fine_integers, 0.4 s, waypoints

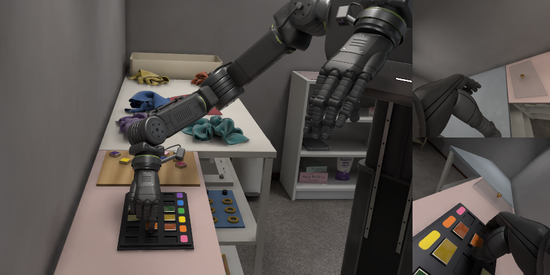R 481 -275 25, 0 0 -100, 58 81 0, 13, tips 13 21 105, 13 57 106, 5 38 53, -8 36 47, -18 35 43. L 465 122 360, 0 0 -100, -100 0 0, 81, tips 13 10 103, 18 -89 104, 3 -90 105, -11 -90 102, -24 -88 86. Base. Camera 967 425 519, -64 -70 -32, -75 66 5
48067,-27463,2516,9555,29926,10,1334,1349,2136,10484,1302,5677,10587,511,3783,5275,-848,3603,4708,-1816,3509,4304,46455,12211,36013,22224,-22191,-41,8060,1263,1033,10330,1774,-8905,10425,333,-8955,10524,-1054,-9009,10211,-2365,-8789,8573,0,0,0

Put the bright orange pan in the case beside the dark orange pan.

47806,-27956,3859,9618,29907,8,1886,1340,1655,10485,1307,6107,10571,509,3734,5331,-855,3549,4692,-1783,3513,4316,46456,12216,36015,22224,-22191,-50,8060,1263,1033,10330,1774,-8905,10425,333,-8955,10524,-1054,-9009,10211,-2365,-8789,8573,-15,4,0
